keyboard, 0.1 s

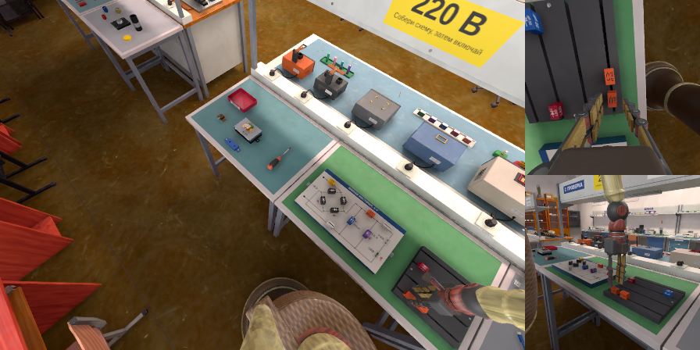R 590 971 -31, -1 100 0, -77 -1 -64, 40. Base. Camera 1055, 0 89 46, 100 0 0

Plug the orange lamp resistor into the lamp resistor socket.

> f1
